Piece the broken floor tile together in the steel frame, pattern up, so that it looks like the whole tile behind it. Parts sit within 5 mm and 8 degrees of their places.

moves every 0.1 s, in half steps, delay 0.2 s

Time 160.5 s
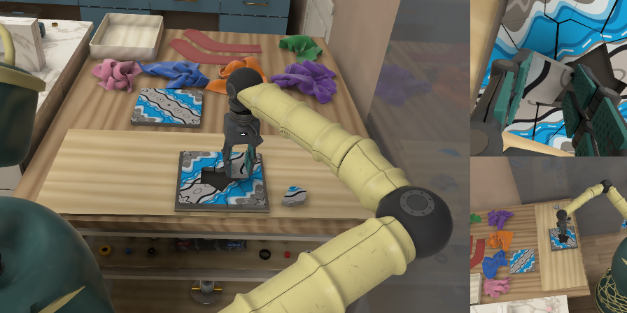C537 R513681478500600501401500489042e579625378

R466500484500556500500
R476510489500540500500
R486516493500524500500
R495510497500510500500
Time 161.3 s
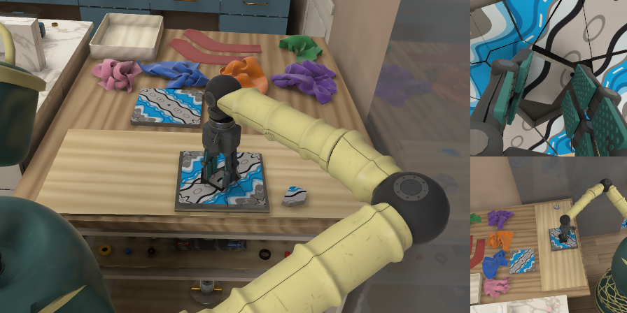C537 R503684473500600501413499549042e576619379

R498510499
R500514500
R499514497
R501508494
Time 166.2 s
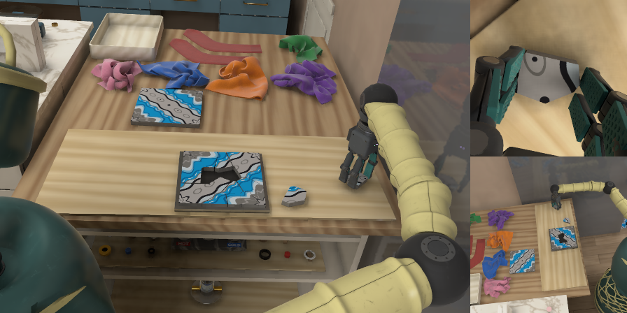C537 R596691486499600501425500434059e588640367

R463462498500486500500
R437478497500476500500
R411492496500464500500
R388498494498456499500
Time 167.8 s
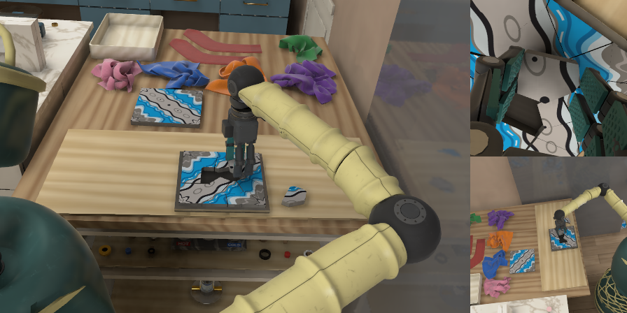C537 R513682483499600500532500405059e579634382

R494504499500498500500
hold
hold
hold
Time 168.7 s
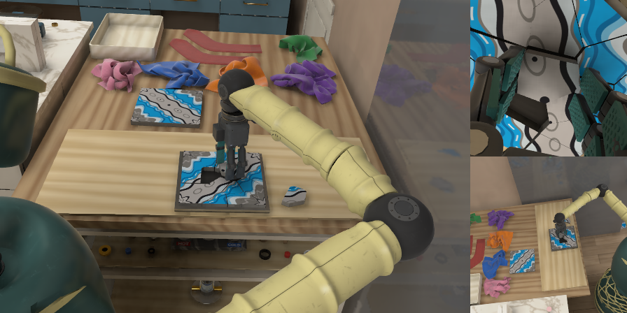C537 R509685483499600499536500407059e578635385

R498504499
R500506500
R500506500
R497506501
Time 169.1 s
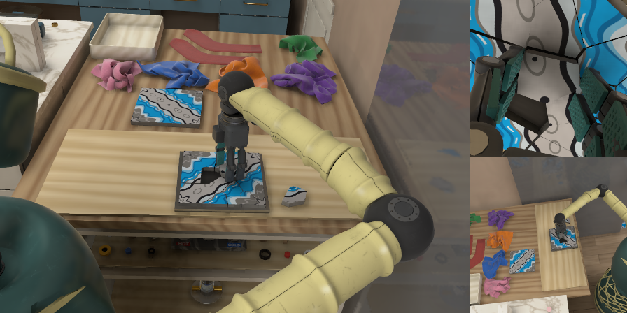C537 R509686483499600499536500407059e578636385

R497506501
R499504502
hold
hold
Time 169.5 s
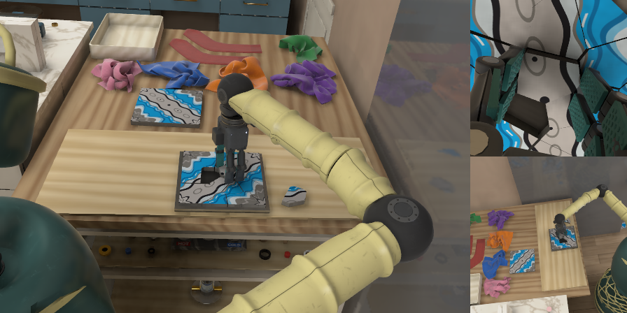C537 R509688483499600499536500407059e578636385

hold
R498500499500500500514
R498500499500500500507
hold
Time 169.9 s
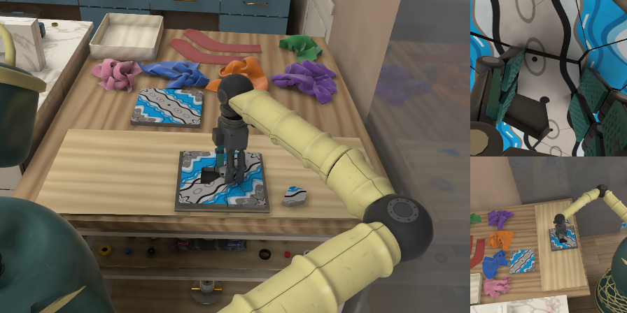C537 R509688483499600499536500407059e578636385

hold
R500492500
R500476500
R508466497
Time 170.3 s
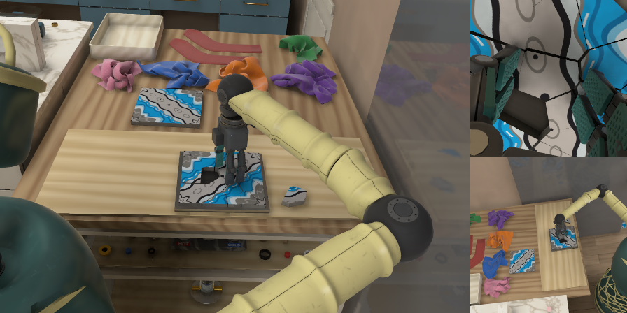C537 R509688483499600499536500407066e578636385

R522464491
R549474481500500500503
R575488471500502500500e533508445
R597498464500504500500e539516432
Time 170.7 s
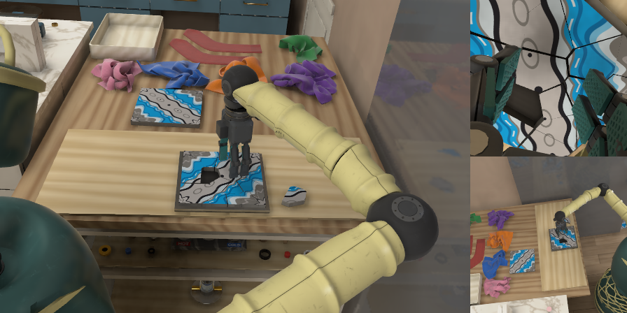C537 R513681481499600500536500407066e578633383

R615502457e540514419
R615506457498502499500e536512418
R600514461498504499500e529518434
R575522471e521520450
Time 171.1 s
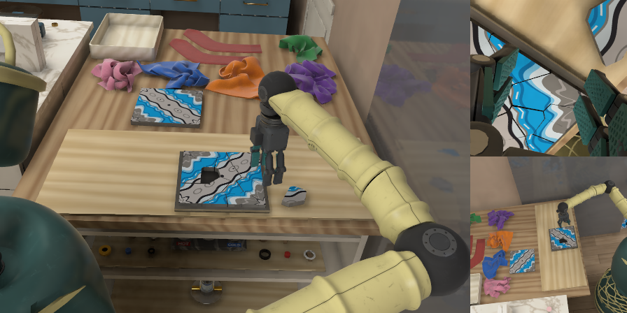C537 R535681473499600500534500406069e586635368

R550524484e513514467
R527518490
hold
hold
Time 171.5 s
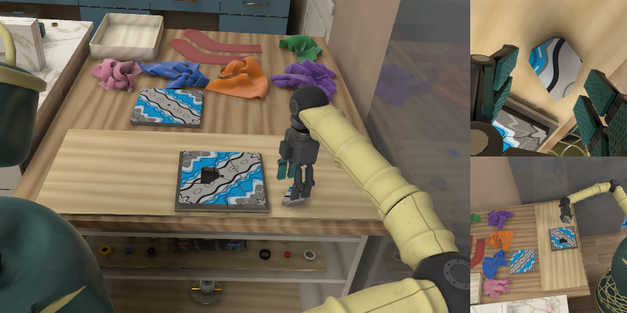C537 R550686467499600499533500406069e591639356

hold
R500500500
R500508500
R499520502
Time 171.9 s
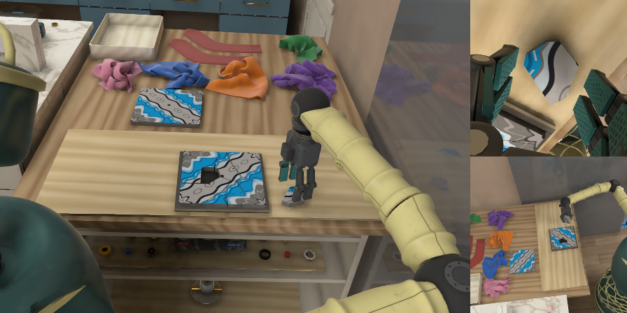C537 R551686467499600499533499406069e592640355

R499524502
R500520500
R500512500
hold
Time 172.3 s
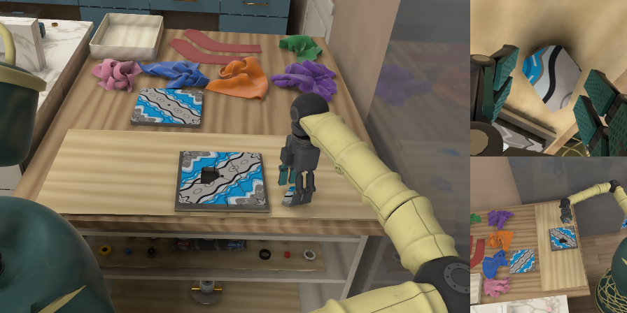C537 R551690467499600499533499406069e592641355

R500500500502500501479
R498498499
hold
hold
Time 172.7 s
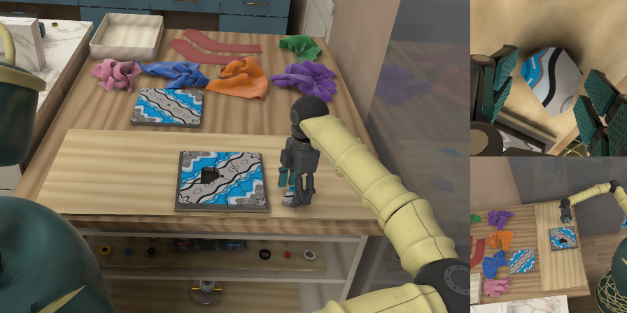C537 R551691467499600500533500406064e592642355

hold
hold
R500490500
R500470500
R490458502
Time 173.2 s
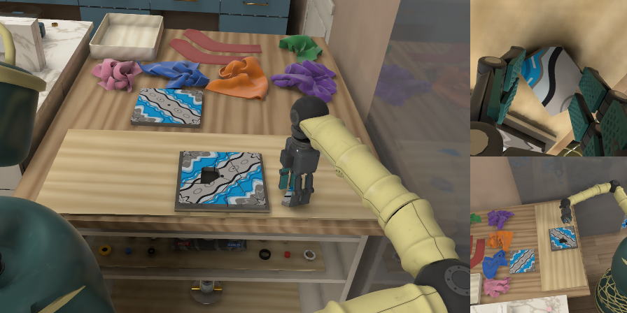C537 R551691467499600500533500406056e592642355

R472458507498496499500
R449470514498488499500
R424486520500482500500e483494545
R402498525500478500500e479500559
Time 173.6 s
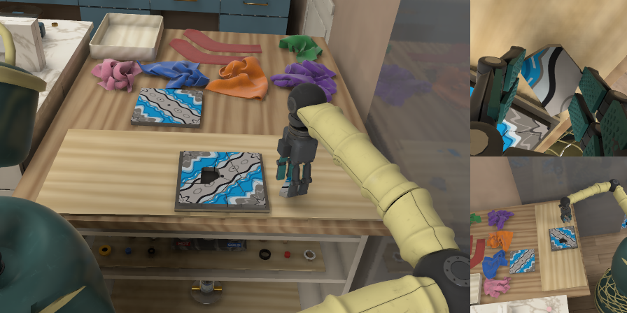C537 R547683468499600499535500406056e591638356

R386500531500474500500e470496572
R375500532500470500500e465494579
R372500533500470500500
R382500531500474500500
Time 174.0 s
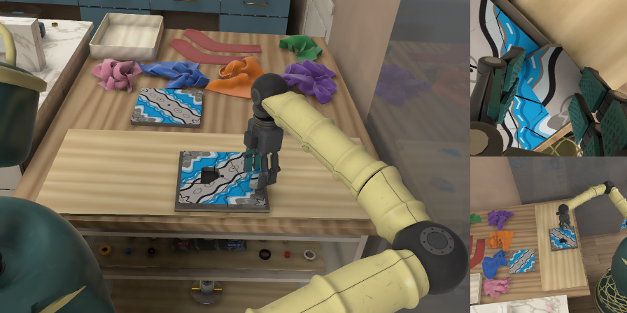C537 R525682474499600499552500414056e586636369

R398500525501476503500
R423504519501482503500
R452512513502488501500
R474514508500494500500e492516518
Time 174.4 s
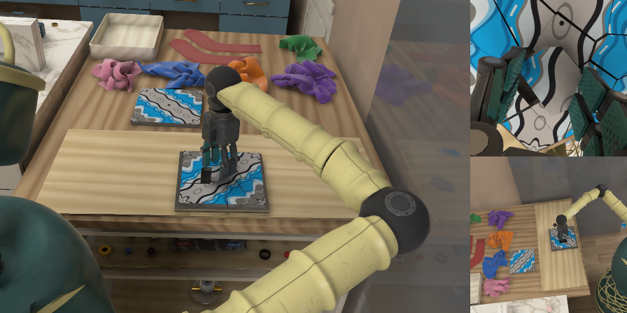C537 R500682480499600499568500427056e577634387

R490508502e499514506
Re499502502
hold
hold
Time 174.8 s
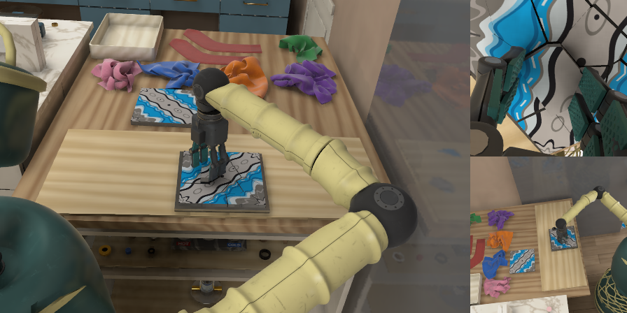C537 R495685482499600499571500429056e573636392

R500500500
R498502499500498500500
R498504499
R499504502
R500504500
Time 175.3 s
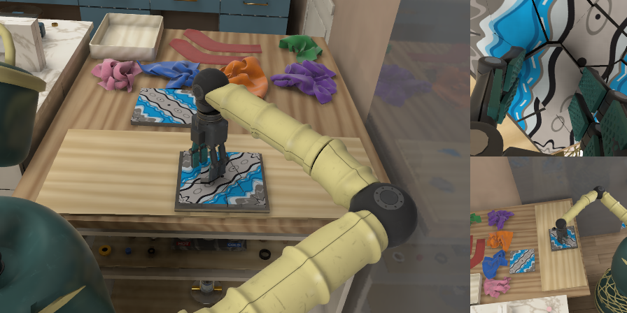C537 R495685481499600499571500430056e573636392

R500504500
R500504500
R500506500
R500508500
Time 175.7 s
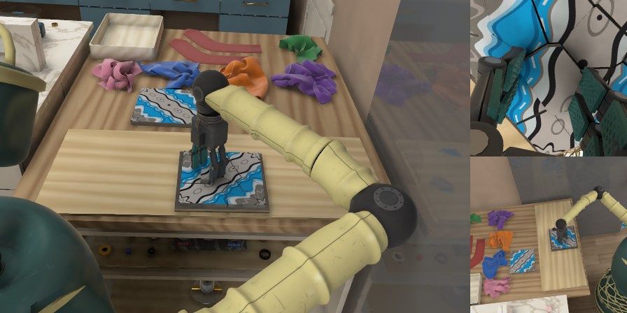C537 R495686482499600499571500430056e574636392

R500508500
R500506500
hold
hold
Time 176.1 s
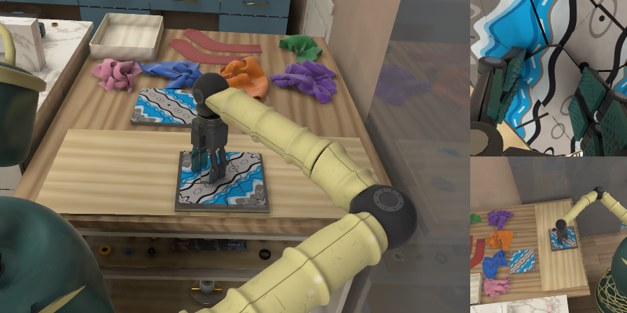C537 R495688482499600499571500430056e574637392

hold
R498500499500500500514
R498500499500500500507
hold
hold
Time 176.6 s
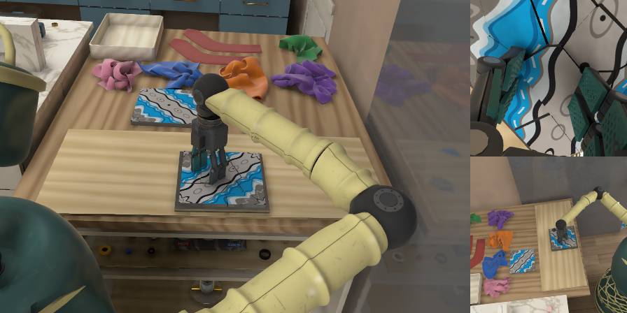C537 R495688481499600499571500430064e574637392

hold
hold
R500490500
R500474500
R499452497
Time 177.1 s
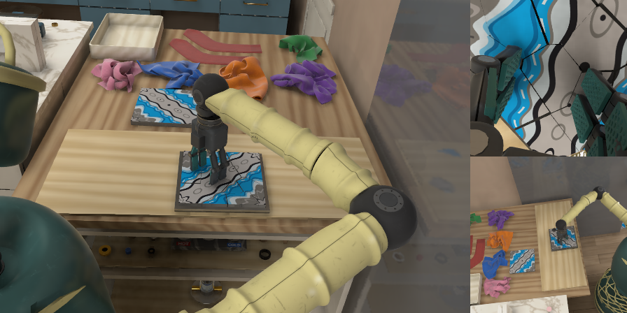C537 R495688481499600499571500430063e574637392

R499430493
R500410487500500500540e497460488
R500396480500500500540
R501392474500500500540
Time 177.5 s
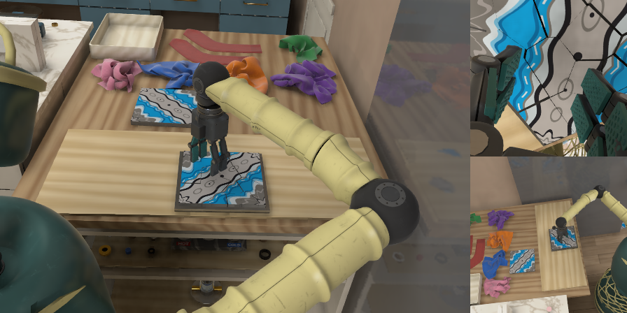C537 R495678481499600499571500430063e573632391

R499396469500500500521e490414464
R499416469e492420461
R499436473
R501462483
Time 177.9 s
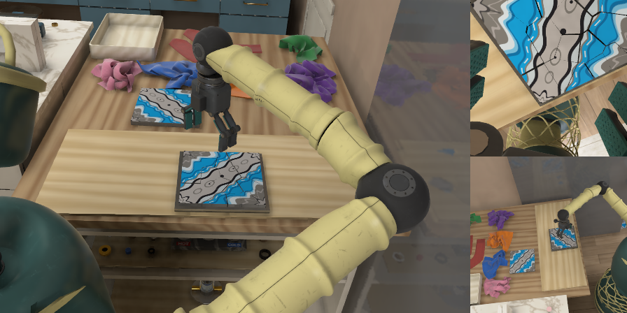C537 R495655476499600500571500430112e572618385

hold
hold
hold
hold
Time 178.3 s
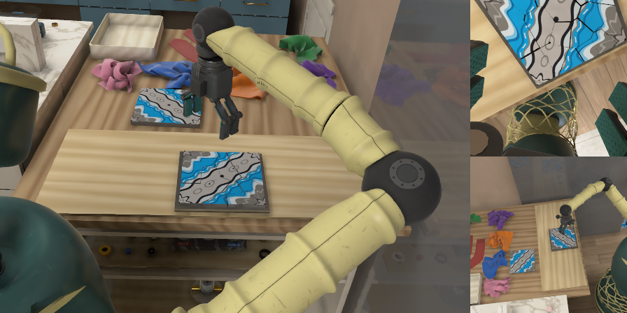C537 R495646471499600500571500430112e571611381

hold
hold
hold
hold
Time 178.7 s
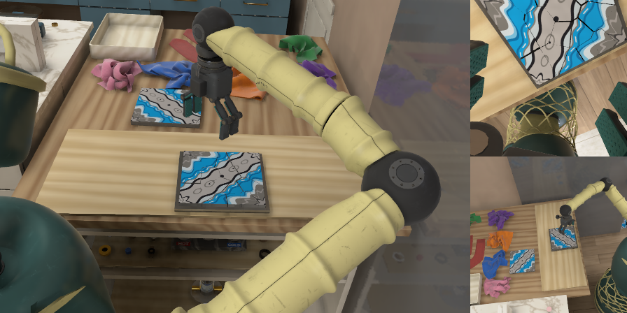C537 R495646472499600499571500430112e571611382

hold
hold
hold
hold
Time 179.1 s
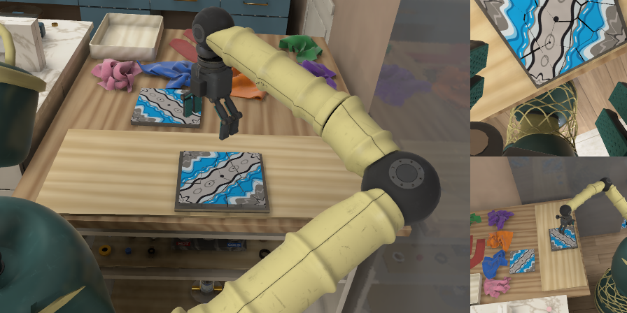C537 R495646472499600499571500430112e571611382

done
